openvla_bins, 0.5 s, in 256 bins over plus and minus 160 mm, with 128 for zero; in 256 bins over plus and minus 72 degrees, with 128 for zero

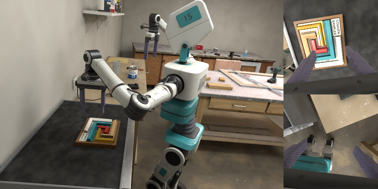R 62 -275 1379, -10 92 39, 50 -29 82, 128. L -236 76 921, -10 91 39, -100 -9 -4, 80. Base. Camera 592, 10 -92 -39

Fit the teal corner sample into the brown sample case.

128 128 128 128 128 128 255 130 118 121 128 128 127 160 128 128 128
